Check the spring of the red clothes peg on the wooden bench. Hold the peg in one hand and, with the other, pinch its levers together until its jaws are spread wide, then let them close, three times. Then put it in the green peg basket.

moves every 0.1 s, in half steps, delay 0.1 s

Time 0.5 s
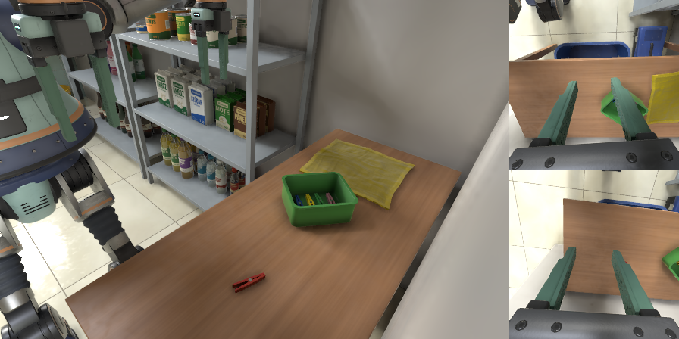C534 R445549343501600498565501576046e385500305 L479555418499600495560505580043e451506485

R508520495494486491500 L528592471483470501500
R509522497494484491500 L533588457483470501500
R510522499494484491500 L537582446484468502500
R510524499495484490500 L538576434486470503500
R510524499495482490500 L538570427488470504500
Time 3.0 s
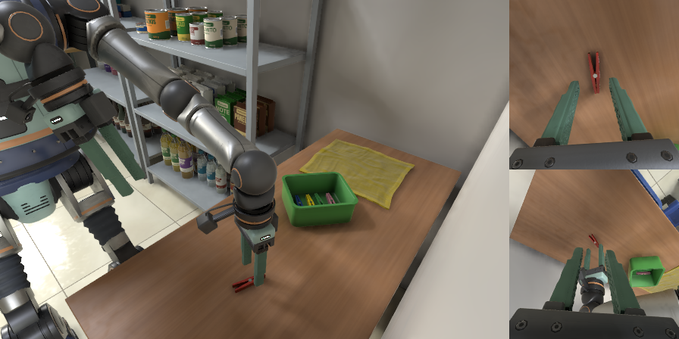C534 R455573342539592495511500599032e380512295 L503622339500600500454500589042e463558398

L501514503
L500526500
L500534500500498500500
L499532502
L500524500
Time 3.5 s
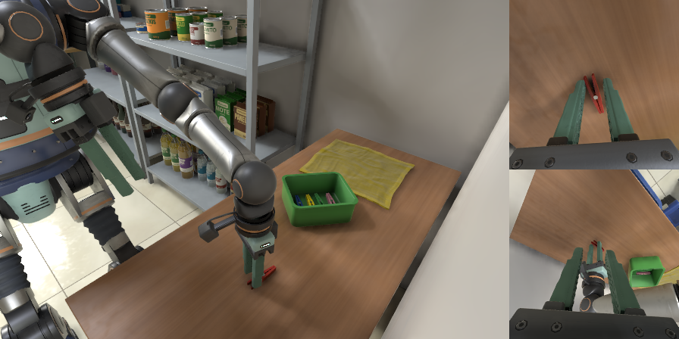C534 R455572342539592495511500599032e380512295 L503628340500600500453500588025e462559397

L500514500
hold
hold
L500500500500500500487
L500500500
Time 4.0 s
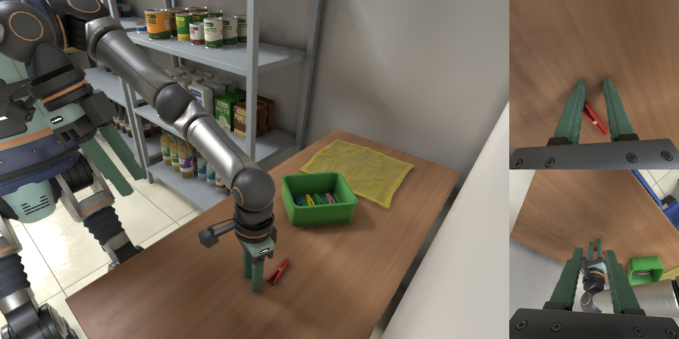C534 R455572342539592495511500599032e380512295 L503631339500600500453500588025e461560396

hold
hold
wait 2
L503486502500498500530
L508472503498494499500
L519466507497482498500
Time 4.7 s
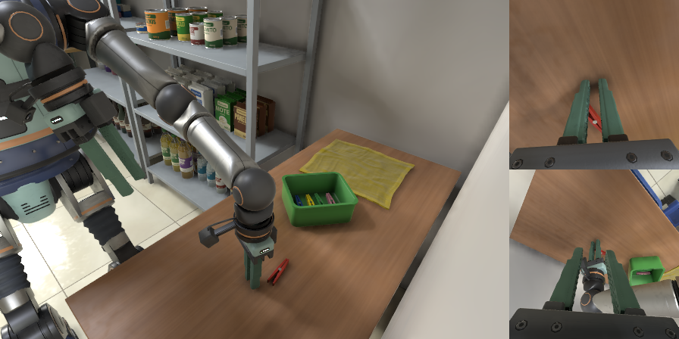C534 R455573342539592495511500599032e380512295 L503630340500600500452500588012e461560397

L528470511495470497500
L537478517495464497500
L539486518495464497500
L541492517495464497500
L540496516496466495500
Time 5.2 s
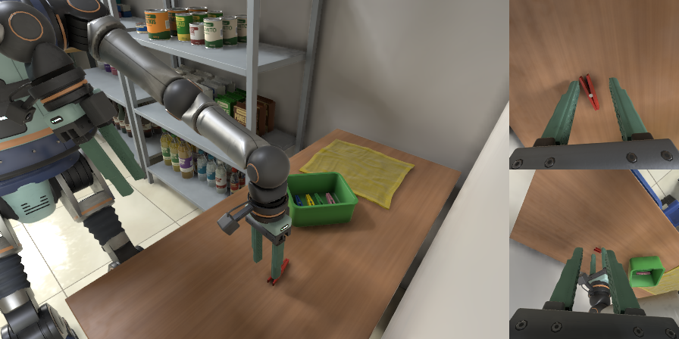C534 R455572342539592495511500599032e380512295 L511623343503600496431505572042e464558401

L530500512496474495500
L521502509498484496500
L508502505498492499500
hold
hold
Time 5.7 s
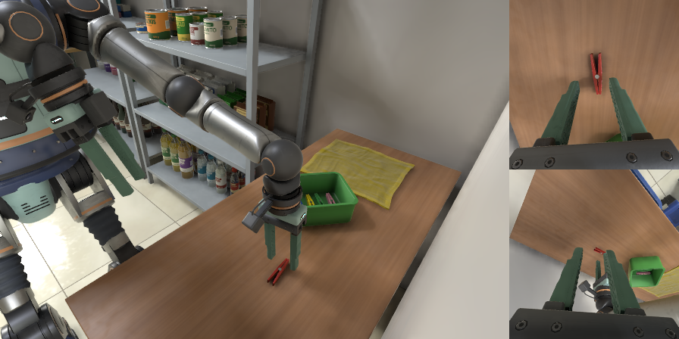C534 R455572342539592495511500599032e380512295 L518622346507600494417509556042e465557402

hold
L499508502502500501483
L500518504
L499528502502500501500
L498534503
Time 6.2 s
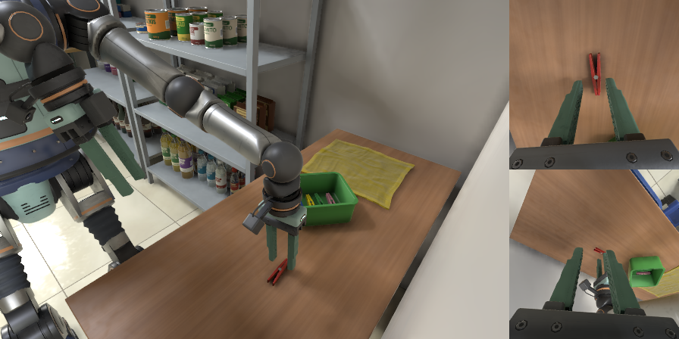C534 R455572342539592495511500599032e380512295 L518624346506600495417508555028e465557401

L499528502502500501500
L499518502
L501508498
hold
hold
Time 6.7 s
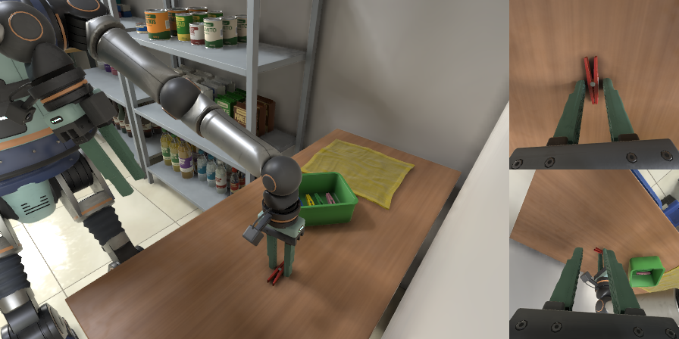C534 R455572342539592495511500599032e380512295 L518630347505600496417507556025e463556397

L500500500500500500487
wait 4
L500500500500500500497
hold
hold
R501506498501496498500 L497488501500500500496
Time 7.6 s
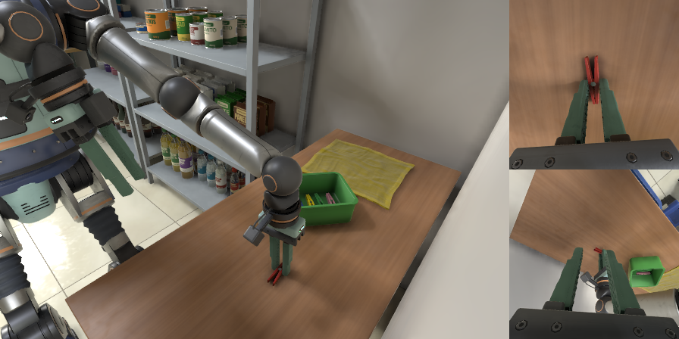C534 R455572342539592495511500599032e380512295 L518630347505600496417507556015e463556397

R502514497500492496500 L494472498499502502509
R505524496499484490500 L481450500495506504500
R508532495498478484500 L462434499492514509500
R509536497500474481500 L446436503489520514500
R508540498502472482500 L432444502486524517500e509516556
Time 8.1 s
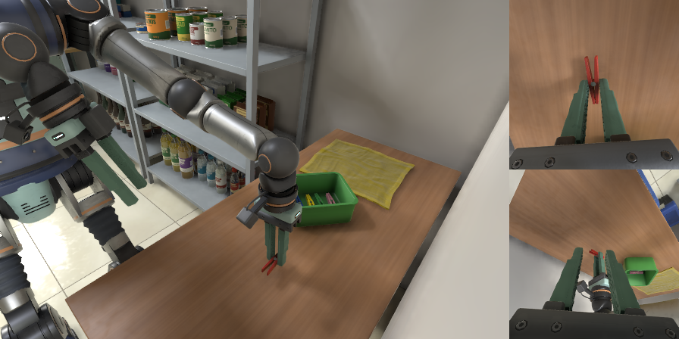C534 R456577342546589500500500600032e378515291 L513620347503600492420507560015e466560406

R510540499502470482500 L424456503485528519500
R513540501503470481500 L419464505486528522500
R514540504505472482500 L411468505488528523500
R516538505505472482500 L411474505489528521500
R518534509505472484500 L413478506490526522500
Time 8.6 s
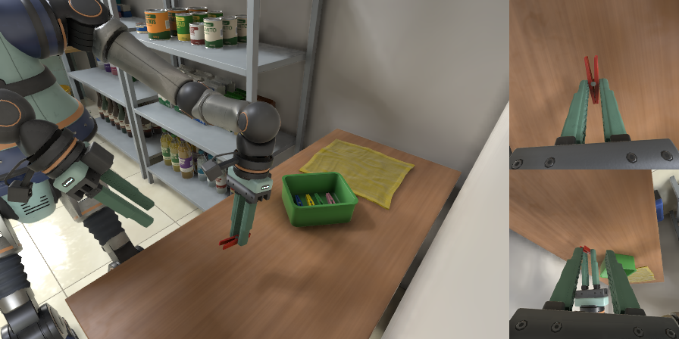C534 R459588342558580517472500596032e371526285 L493608348483597482436503577015e466565419

R518530512507474485500 L419482505490524522500e495512518
R515522510505482489500 L438488503494518517500e503498518
R510514506503490492500 L460492503495512511500e506492516
L480496501498506506500e506492509
hold
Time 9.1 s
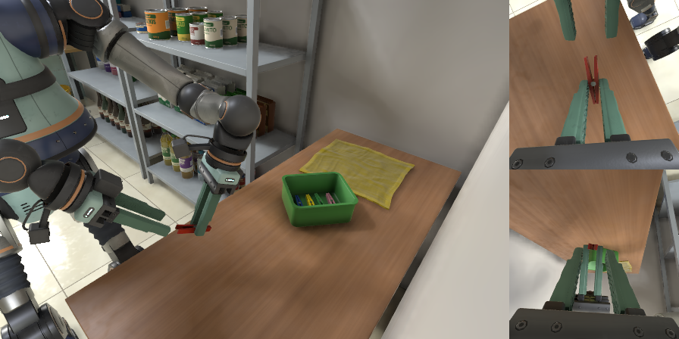C534 R464595344562571533454500589032e370533284 L474604350464591480452500588015e466567424

R501500498500500500500
hold
R500500500
R502500501 L500500500500500500506
R507510507
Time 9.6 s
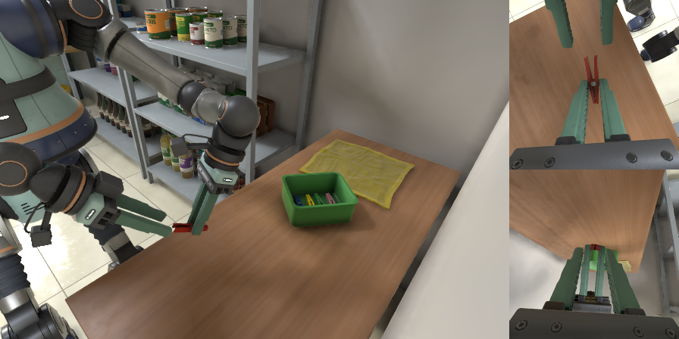C534 R464595344563571533453500588032e370534284 L474604350463591480453500588015e466567424

R514518511500498500491
R516522513
R513518509
R507510507
R503504502
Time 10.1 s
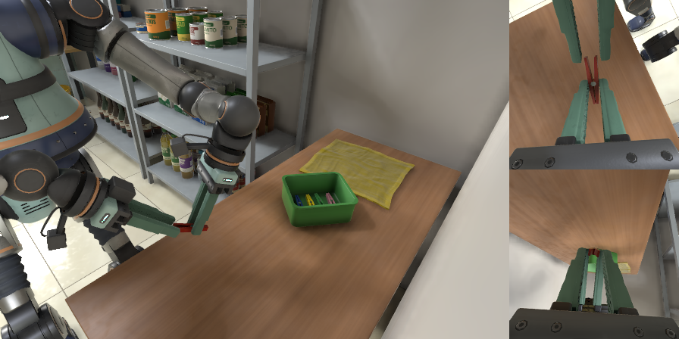C534 R467599347562571534452500588023e373536287 L474604350463591480453500588014e466567424

hold
R500500500500502500477
hold
hold
hold
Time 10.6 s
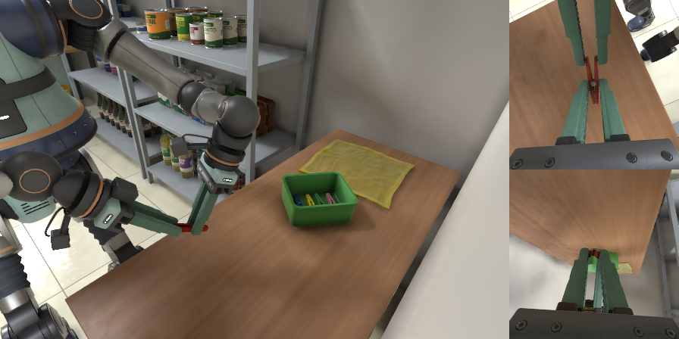C534 R467600347563571533453500588012e373537288 L474604350463591480453500588014e466567424

hold
hold
hold
hold
R502500501502500501520
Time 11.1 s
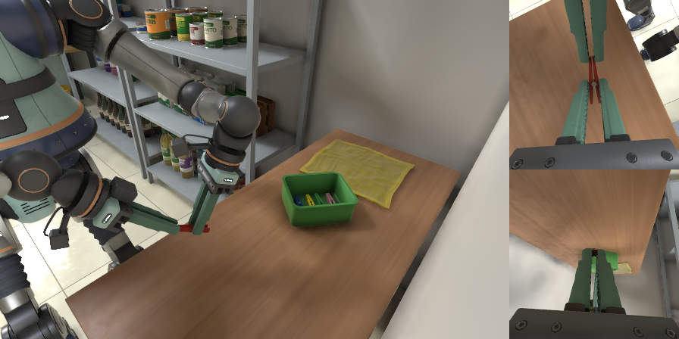C534 R467600347562571533453500588006e373537287 L474604350463591481453499588014e466567424

hold
hold
hold
hold
R500500500500500500474
hold
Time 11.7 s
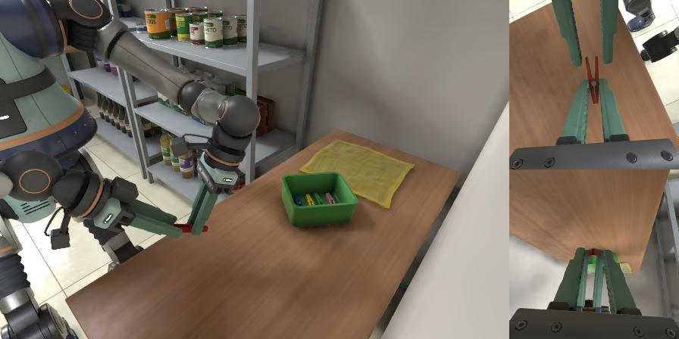C534 R467600347562571533453500588026e374536288 L474604350463591480453500588014e466567424

hold
R500500500
hold
hold
hold
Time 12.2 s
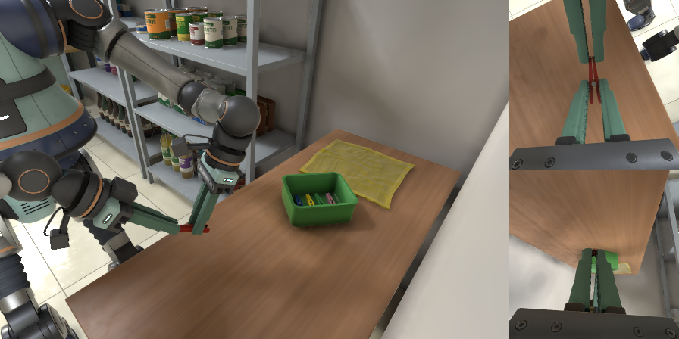C534 R467600347562571533453500588006e373536287 L474604350463591481453499588014e466567424

hold
R502502501500500500520
hold
hold
hold
R500500500501500498474
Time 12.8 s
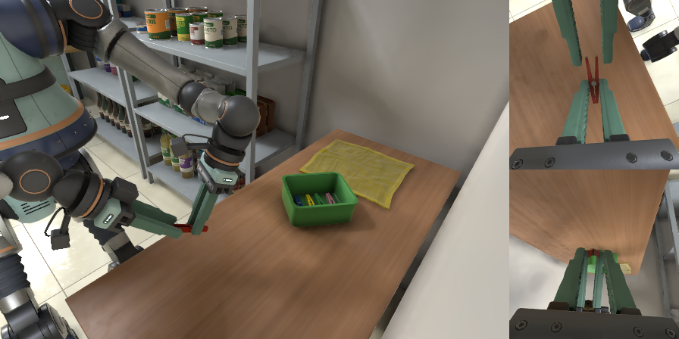C534 R467600347562571533453500588026e374536288 L474604350463591480453500588014e466567424

hold
R501498498500500500500
hold
hold
R500500500
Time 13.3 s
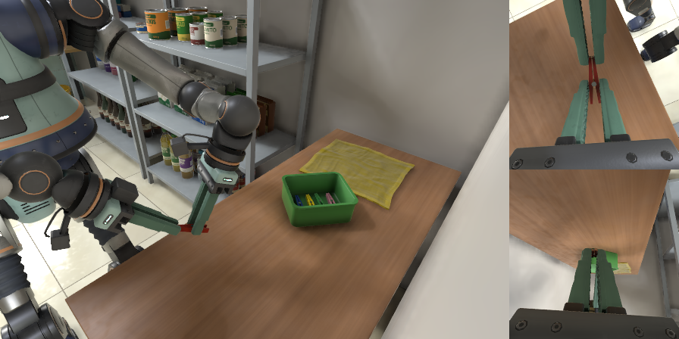C534 R467600347562571534453500588007e373537288 L474604350463591480453500588014e466567424

hold
hold
R500500500500500500519 L500500500498500499509
hold
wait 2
R497496498500500500510 L500500500
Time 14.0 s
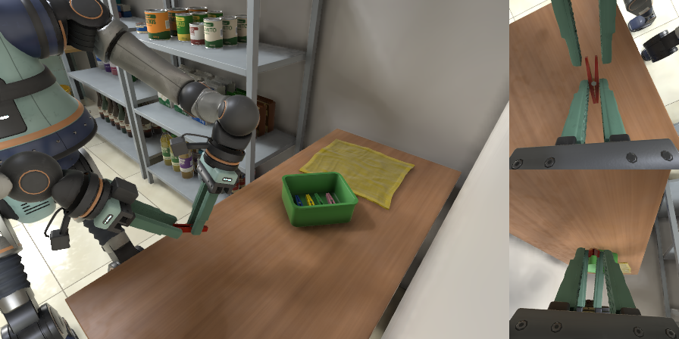C534 R467600347562571534453500588026e373537288 L474604350463591480453500588014e466567424

R492490495
R482478491 L505500503
R469466485 L517498511502498497500
R463458481 L536496526503494492500
R461454480 L555494540505492489500
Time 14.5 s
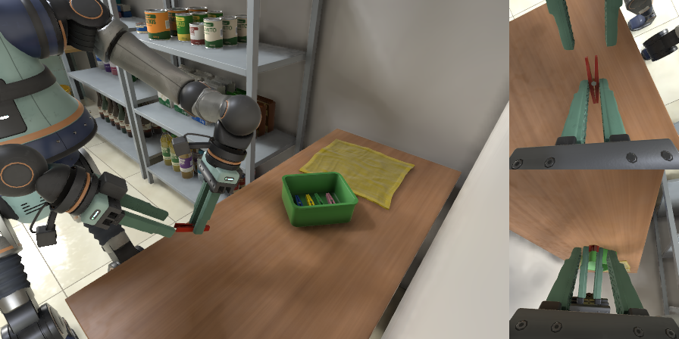C534 R463595345562571533453500588036e370534284 L475604351464591480452500588014e466567425

R466460483 L571496553506490487500
R477474488 L581494559505488484500
R488486492 L586494562506486483500
L584496561508488484500
L583498560508488484500
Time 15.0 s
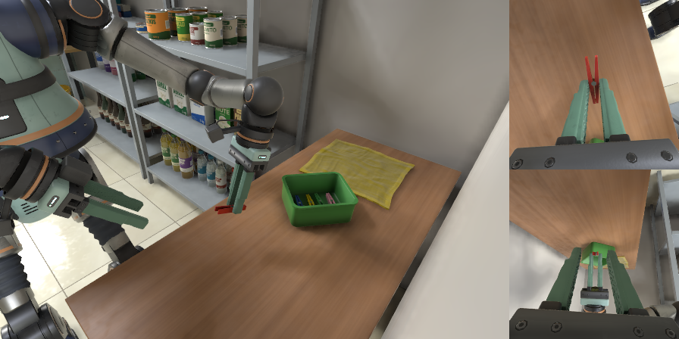C534 R456587341562571534453500588036e362528279 L494602365478596482444503582014e470562434

L584498561509486482500
L585500564509486482500
L583502563508488484500
L581502562510488485500
L583506563510486485500
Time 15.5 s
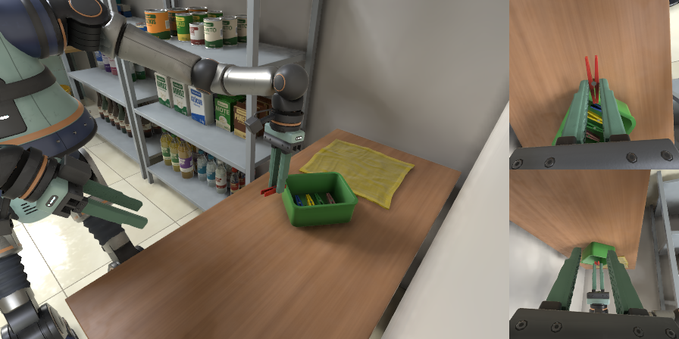C534 R456587341562571534453500588036e362528279 L517602382494599487435506575014e472556440

L580508561510486485500
L576512559510488485500
L561510546509490487500
L540508530505492492500
L522506514503496495500
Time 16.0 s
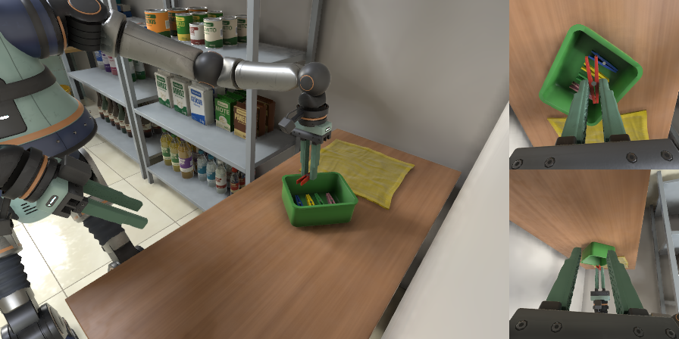C534 R456587341562571534453500588036e362528279 L538604397508600496427509568014e474552439

L508504505
hold
hold
hold
L499514497
